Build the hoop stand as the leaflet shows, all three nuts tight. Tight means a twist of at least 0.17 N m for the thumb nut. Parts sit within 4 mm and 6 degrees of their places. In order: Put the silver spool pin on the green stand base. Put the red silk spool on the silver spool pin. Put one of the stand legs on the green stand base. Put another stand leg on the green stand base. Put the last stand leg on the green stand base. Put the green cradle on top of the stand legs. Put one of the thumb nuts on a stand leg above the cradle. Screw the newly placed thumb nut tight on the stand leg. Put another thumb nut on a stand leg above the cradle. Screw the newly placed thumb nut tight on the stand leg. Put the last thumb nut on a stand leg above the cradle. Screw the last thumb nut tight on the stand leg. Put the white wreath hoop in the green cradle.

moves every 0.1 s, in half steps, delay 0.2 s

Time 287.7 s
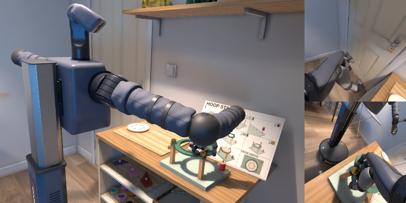C516 R558619469499600500405499530018t517524606i517570607m507543574r490540566l478539559e538562401 L412599631564571531544500410039t515490615i515416616m506457574r490460566l479461560e324534567

hold
hold
hold
R500502500502494499500t500504500i500496500
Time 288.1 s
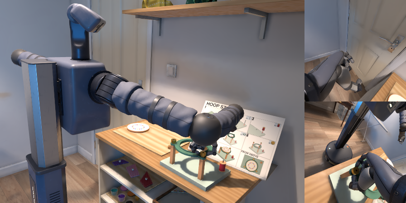C516 R558619469500600499402500519018t517524606i517570607m507543574r490540566l478539559e540564405 L412599631564571531543500410039t515490615i515416616m506457574r490460566l479461560e324534567

R500502500502488499500t501505500i500495500
R500502500500490500500
Ri501495500
R499500498500500500500
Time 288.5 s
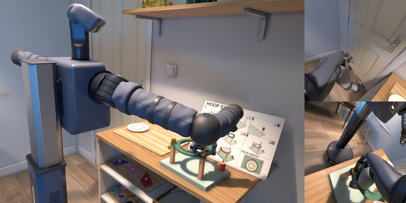C516 R558619469500600500401500514012t517528606i517566607m507543574r490540566l478539559e541564406 L412599631564571531543500410039t515490615i515416616m506457574r490460566l479461560e324534567

R499500498500506500500t499498500i500499500
R500500500500526500500t500502498i500497498m500500498r500501498l500501499
R500500500500548500500t501507497i501494496m500500497r500500497l501500497
R502500499500576500500t501508497i501493497m500500497r500500497l501501497
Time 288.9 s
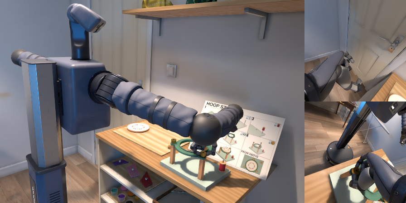C516 R558619469500600500402500518012t517527606i518564608m507543574r490540566l478539559e541564405 L412599631564571531544500410039t515490615i515416616m506457574r490460566l479461560e324534567

R501500497502598499500t501509497i501491497m500500497r500500497
R501500497502608499500m500500497r500500497l501501498
R503500497500608500500m500500497r500500497l500500498
R503502497500602500500m500500497r500500497l500500498
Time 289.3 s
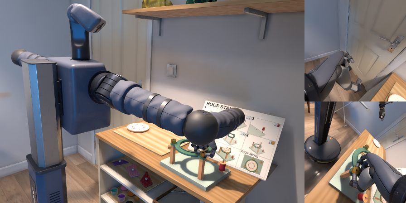C516 R559619469500600500430500571010t517529606i518564607m507543570r490540562l479540556e535558394 L412599631564571531543500410039t515490615i515416616m506457574r490460566l479461560e324534567

R501502497499596498500
R501502497499582498500i502490496m500500497r500501497l500501498
R499502498502566499500
R499502498502556499500m500500497l500501498e481480486
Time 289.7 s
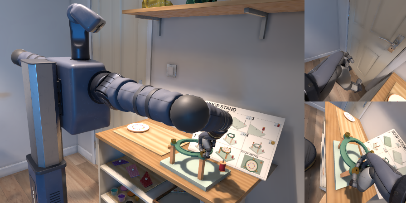C516 R559619469500600499497501600010t518529606i518564608m507543567r490540559l479540554e524545383 L412599631564571531544500410039t515490615i515416616m506457574r490460566l479461560e324534567

R499502498500554500500m500501498r499501499
R499502498500554500500
R497502499500554500500
R499502498500556500500m500501499r500501499l500501499
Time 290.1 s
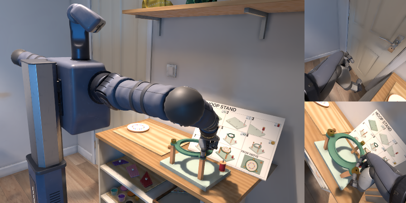C516 R559619468500600499540501592010t518529606i518564608m507544564r490541557l478541552e520540380 L412599631564571531543500410039t515490615i515416616m506457574r490460566l479461560e324534567

R500502500500556500500
R500502500498564501500
R500502500500580500500
R500502500500592500500
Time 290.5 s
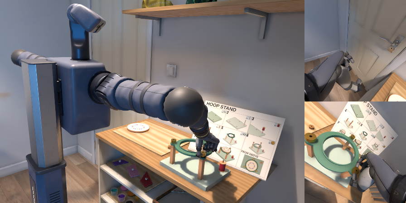C516 R559619468500600499574500568010t517529606i518564608m507545563r490542556l478542551e520540380 L412599631564571531543500410039t515490615i515416616m506457574r490460566l479461560e324534567

R500502500500602500500
R500502500498600501500
R500502500498582501500e550560562
R498502501498558501500
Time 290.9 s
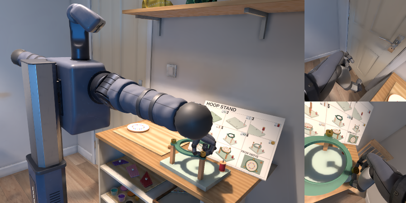C516 R558619468500600501600500495010t517529606i518564608m507545563r490542556l478542551e531555389 L412599631564571531543500410039t515490615i515416616m506457574r490460566l479461560e324534567

R497500499498530501500
R499502498
hold
hold
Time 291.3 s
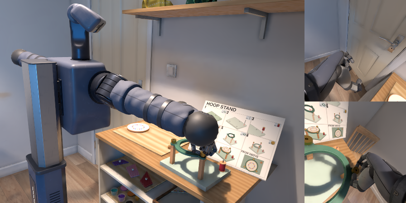C516 R558619468500600500595500469010t517529606i518564608m507545563r490542556l478542551e535560396 L412599631564571531544500410039t515490615i515416616m506457574r490460566l479461560e324534567

R500502500498496501500t501505498i501493497
R500502500498488501500t500501500i500498500
R500502500501468502500t500499500i500501500
R502500499501444502500t499497501i500503500
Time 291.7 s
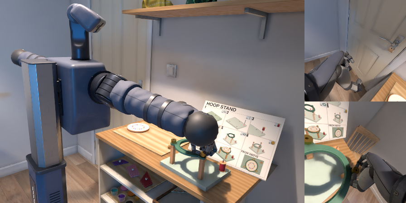C516 R558619468500600500596500471011t518529606i518564608m507545563r490542556l478542551e535560396 L412599631564571531543500410039t515490615i515416616m506457574r490460566l479461560e324534567

R502500499500422500500t499496500i500504499
R500500500502406499500t499495500i500505500m500500501r500500501l500500501
R500498500502404499500i499504500m500499505r500500503l500498503
R500496500500410500500i499502500m500499506r500499504l501498505
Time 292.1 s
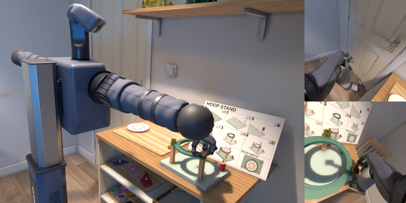C516 R559620468500600499598501518016t517526607i518568608m507545563r490542556l478542551e529552387 L412599631564571531543500410039t515490615i515416616m506457574r490460566l479461560e324534567

R503498501501420502500m500500506r500498507l500499503
R503498501503434501500m500500506l501498503
R503498501504442498500m500499505r500501503l501498503
R502498499502444499500r500500502l501499504
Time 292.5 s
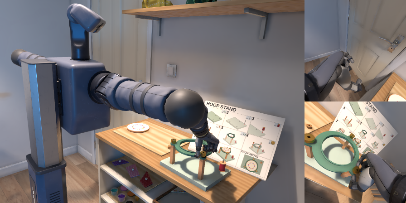C516 R558619468499600498568502573020t517523607i517571608m507544569r490541562l478540555e521541380 L412599631564571531543500410039t515490615i515416616m506457574r490460566l479461560e324534567

R502498499500444500500r500500502
R503500501500444500500
R501502502500444500500m500500501
R499500503502440499500
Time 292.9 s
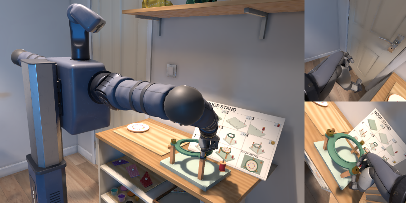C516 R559619468500600499527501596019t517523607i517571608m507543574r490541566l479539559e521540380 L412599631564571531543500410039t515490615i515416616m506457574r490460566l479461560e324534567

R499498503500424500500
R499498503500410500500
R499500503501402502500
R499502503500398500500
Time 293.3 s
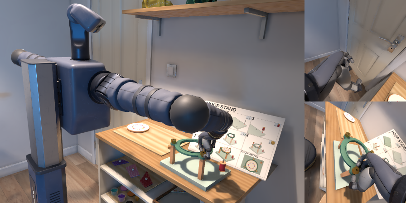C516 R559619469500600499480501598019t517523607i517571608m507543574r490541566l479539559e524545383 L412599631564571531543500410039t515490615i515416616m506457574r490460566l479461560e324534567

R499502503500396500500e553556569
R498500501498398501500
R498498501497414499500
R498502501497434499500
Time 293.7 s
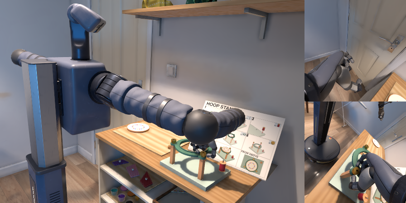C516 R559619469500600501418499557019t517523607i517571608m507543574r490541566l479539559e534558394 L412599631564571531543500410039t515490615i515416616m506457574r490460566l479461560e324534567

R499502498499462498500
hold
R501500497
hold
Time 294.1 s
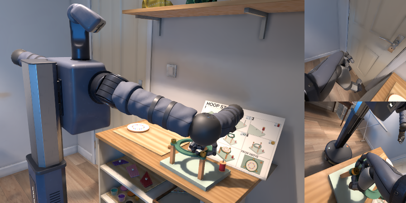C516 R558619469500600500402500519019t517523607i517571608m507543574r490541566l479539559e540564404 L412599631564571531544500410039t515490615i515416616m506457574r490460566l479461560e324534567

hold
hold
R501500502498498501500t501505500i501495500
R502500504499496503500
Ri500495500
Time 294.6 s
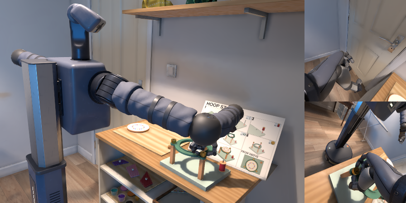C516 R559619469500600500402500519018t517524607i517570608m507543574r490541566l479539559e540564405 L412599631564571531543500410039t515490615i515416616m506457574r490460566l479461560e324534567

R501500502500500500500t500502500i500495500
R500500500500502500500i500499500
R499500498500506500500t499499500
R500502500500524500500t500501498i501496498m500500499
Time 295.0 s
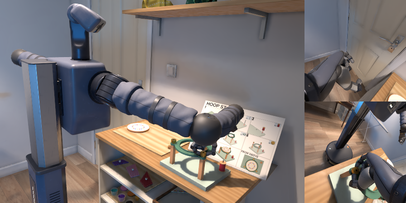C516 R559619470499600500402499518011t518528607i517565608m507543574r490541566l479539559e541564406 L412599631564571531543500410039t515490615i515416616m506457574r490460566l479461560e324534567

R500502500500548500500t500505497i501493496m500500497r500500497l500500498
R501500497500576500500t501508497i502491496l501500497
R503500497499596498500i501492497m500500497r500500497
R503498497499606498500t501508498i501490497m500500497r500500497l501501497
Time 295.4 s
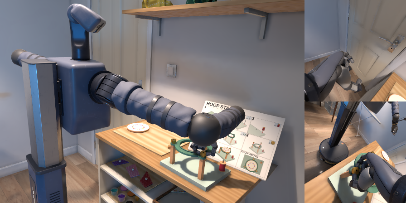C516 R559619470499600499414500551010t517528606i518564607m507543572r490541564l479539558e537561398 L412599631564571531543500410039t515490615i515416616m506457574r490460566l479461560e324534567

R501500497502606499500t501508497m500500497r500500497
R501500497502600499500i502490496m500500497r500500497l500500498
R501500497502592499500t501509496i502490495m500500497r500500497l500500498
R501500497502580499500
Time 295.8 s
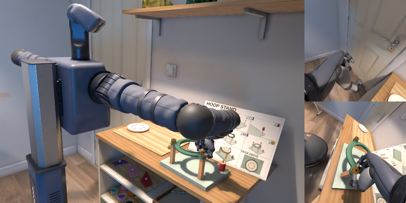C516 R559619469500600499466501594009t517529606i518563608m507543569r490541561l479540555e529552387 L412599631564571531543500410039t515490615i515416616m506457574r490460566l479461560e324534567

R499500498500566500500m500500497r500501497l500501498
R498500501500558500500
R498500501500556500500e487488490
R500500500500554500500m500501498r499501499l500501499
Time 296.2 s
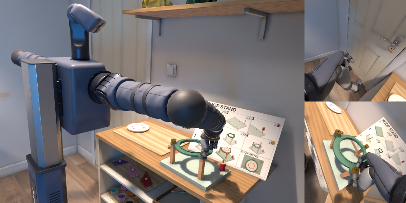C516 R559619469500600499522501597009t517529606i518563608m507543565r490541557l479540552e522541381 L412599631564571531544500410039t515490615i515416616m506457574r490460566l479461560e324534567

R500500500502554499500
R500500500500556500500
R500500500500556500500
R500500500500568500500
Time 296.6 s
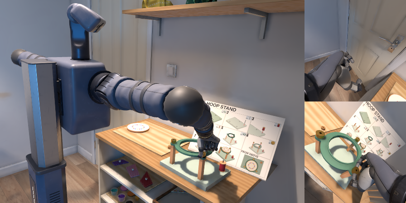C516 R559619468499600500559501581010t517529606i518563608m507544563r490542556l478541551e520540380 L412599631564571531543500410039t515490615i515416616m506457574r490460566l479461560e324534567

R500500500500584500500
R501500502499594498500
R501500502499602498500
R500500500499598498500
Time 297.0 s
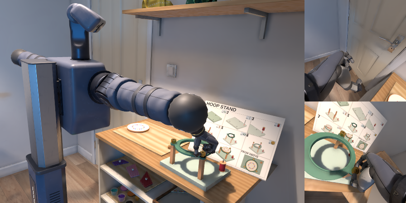C516 R558619468499600500596501528010t517529606i518563608m507544563r490542556l478541551e526548384 L412599631564571531543500410039t515490615i515416616m506457574r490460566l479461560e324534567

R500500500498578501500e546554559
R500500500498550501500
R500500500497522499500
R500500500498506501500
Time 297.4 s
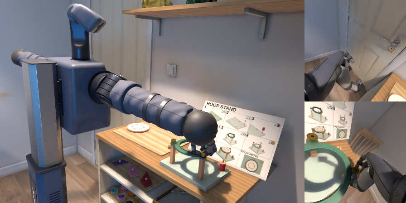C516 R558619468500600501597500474010t517529606i518563608m507544563r490542556l478541551e534558393 L412599631564571531544500410039t515490615i515416616m506457574r490460566l479461560e324534567

hold
hold
R502500499500496500500t501505498i501494497
R502500499500488500500t500501500i500499500
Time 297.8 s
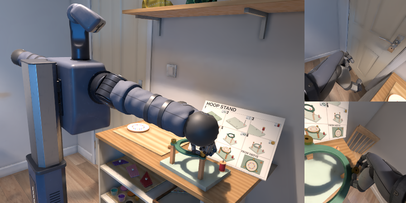C516 R558619468500600500595500469010t517529606i518563608m507544563r490542556l478541551e536560396 L412599631564571531543500410039t515490615i515416616m506457574r490460566l479461560e324534567

R502500499500468500500t500499500i500501500
R502500499500446500500t500497501i500502500
R502500499500422500500t500496500i500503500
R500500500500406500500t499494499i499506499m500500502r500499502l500499501
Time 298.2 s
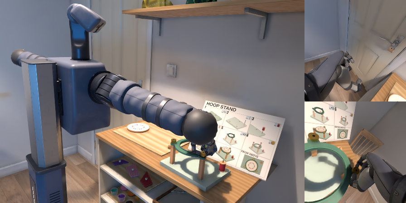C516 R559619468500600500599500486011t517528607i518565609m507544563r490542556l478541551e534558393 L412599631564571531543500410039t515490615i515416616m506457574r490460566l479461560e324534567

R500500500501406502500t499494499m500500506r500500504
R500500500501410502500t499498500m500498507r500499503l501498505
R503498501503420501500t500501500m500499507r500499506l501499504
R503498501503434501500m500500505
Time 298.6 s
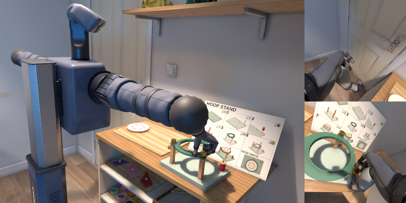C516 R559620468499600499586501551021t517522606i517571608m507544567r490541559l478540552e524546382 L412599631564571531543500410039t515490615i515416616m506457574r490460566l479461560e324534567

R502498499502442499500r500500504l500500502
R502498499502444499500i500499500m499501502r500500502
R500500500500444500500r500500502l500500502
R501500502500444500500m500500501
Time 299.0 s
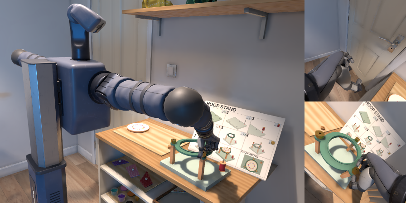C516 R559619468500600499546501589019t517523606i517571608m506544573r490540564l478539557e520540380 L412599631564571531543500410039t515490615i515416616m506457574r490460566l479461560e324534567

R501500502500444500500l500500502
R501500502500440500500
R499500503501424502500l501500501
R499500503501410502500
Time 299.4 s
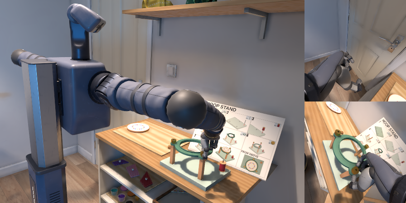C516 R559619469500600499505501600019t517524606i517570607m506544574r490540566l478539559e523543382 L412599631564571531543500410039t515490615i515416616m506457574r490460566l479461560e324534567

R499500503502402499500
R499500503502398499500
R496500502500396500500e549556566
R498500501498398501500
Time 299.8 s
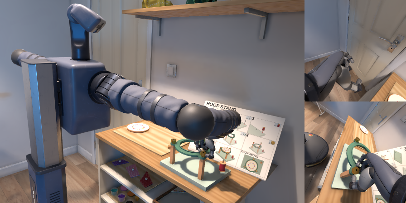C516 R559619469500600500438500578019t517523606i517570607m506544574r490540566l479539559e532555391 L412599631564571531543500410039t515490615i515416616m506457574r490460566l479461560e324534567

R498500501497414499500
R498502501497434499500
R500502500497462499500
hold
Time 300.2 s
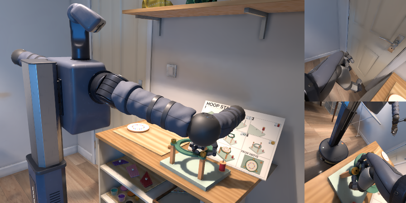C516 R559619470500600500403500525019t517523606i517570607m506544574r490540566l479539559e540564404 L412599631564571531544500410039t515490615i515416616m506457574r490460566l479461560e324534567

hold
R500500500500490500500t501504500i501496500
R500502500502480499500t501505500i501495500
R500502500502484499500
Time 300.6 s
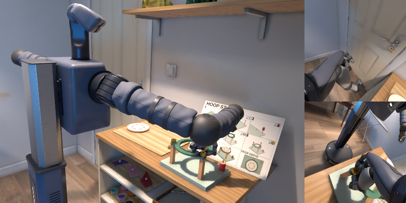C516 R559619469500600499402500518019t517524606i517570607m506544574r490540566l479539559e540564405 L412599631564571531543500410039t515490615i515416616m506457574r490460566l479461560e324534567

Ri500495500
R500500500500500500500i499500500
R502500499500506500500t500498500i500499500
R502500499500526500500t500502499i501496498m500500498r500500498l500500499
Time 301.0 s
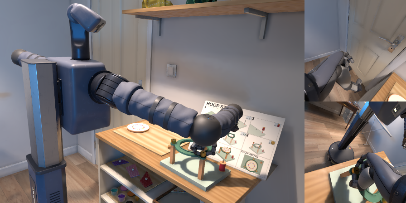C516 R559619470500600500400500509012t518528606i517565608m506544574r490540566l479539559e541565407 L412599631564571531543500410039t515490615i515416616m506457574r490460566l479461560e324534567

R502500499500550500500t500506497i501492496m500500497r500500497l500500497
R501500497500578500500t500507497i501491496m500500497r500500497
R502500499500600500500t501508497i502490496m500500497r500500497l501500497
R504500498500608500500m500500497r500500497
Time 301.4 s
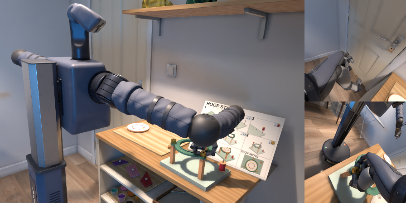C516 R559620470500600500410500544010t517529606i518564607m506544571r490540563l479539557e537562400 L412599631564571531543500410039t515490615i515416616m506457574r490460566l479461560e324534567

R503500497500610500500m500500497l501501498
R501500497500604500500m500500497r500500497l500500498
R501500497502596499500m500500497l500500498
R501500497502584499500e465454467
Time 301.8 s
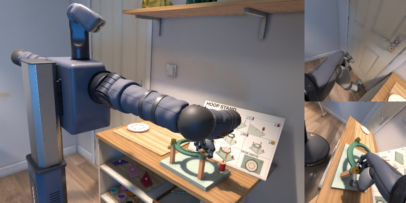C516 R559619469500600499469501595010t518529606i518564608m507544568r490540560l479540554e527549385 L412599631564571531543500410039t515490615i515416616m506457574r490460566l479461560e324534567

R500500500502568499500m500500497r500501498l500501498
R500500500502558499500
R500500500500556500500
R500500500500556500500m500501498r500501499l500501499
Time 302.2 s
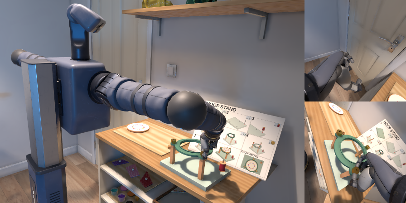C516 R559620469500600499518501598009t517530606i518564608m507544565r490541558l479540552e522543381 L412599631564571531543500410039t515490615i515416616m506457574r490460566l479461560e324534567

R498500501501554502500
R498500501501554502500
R501500502500556500500r499501499
R501500502500566500500
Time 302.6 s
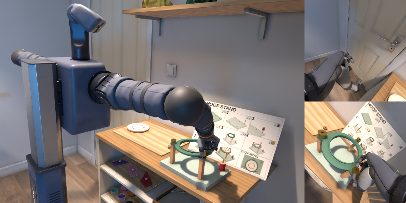C516 R559620469499600499556501583010t517530606i518564608m507545562r490542557l478541551e520540380 L412599631564571531543500410039t515490615i515416616m506457574r490460566l479461560e324534567

R502500499500578500500
R502500499499588498500
R503500501499600498500
R501500502499604498500
